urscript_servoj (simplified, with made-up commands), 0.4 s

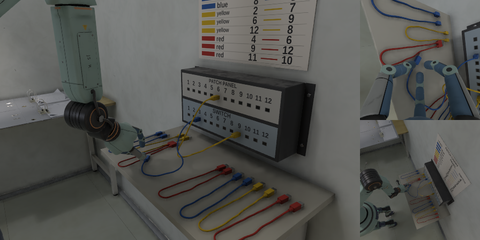R joints -12 37 137 -13 -47 59, 455 148 54, 66 32 -68, 68 -64 35, 21, tips 0 -19 147, 16 9 147, -17 9 147. Torso joints 284. Base. Camera 126 -531 414, 55 76 -34, 80 -59 -3
servoj([-0.2047, 0.6459, 2.3861, -0.2235, -0.8276, 1.0284])
rq_move(217)
set_thumb([0.000, -0.019, 0.147])
set_index([0.016, 0.009, 0.147])
set_middle([-0.017, 0.009, 0.147])
set_torso([0.284])
set_base([0.000, 0.000, 0.0000])

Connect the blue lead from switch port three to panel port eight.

servoj([-0.0635, 0.6652, 2.3201, -0.6323, -0.7995, 1.0607])
rq_move(216)
